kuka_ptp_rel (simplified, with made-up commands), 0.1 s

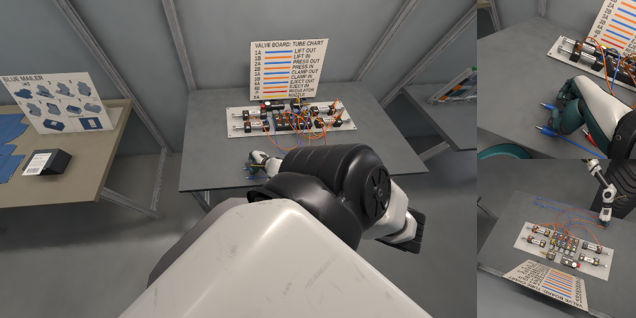R joints -48 30 124 -13 -41 84, 242 -331 24, 23 26 -94, 75 -66 0, 10, tips 17 29 106, 18 65 108, 6 44 74, -10 40 66, -21 39 59. Torso joints 429. Base. Head -45 60. Camera 37 -52 695, 35 -35 -87, -71 -71 0

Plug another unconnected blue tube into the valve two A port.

PTP_REL {A1 0.47, A2 -0.43, A3 -0.40, A4 0.24, A5 0.09, A6 -0.63}
GRIP(10.2)
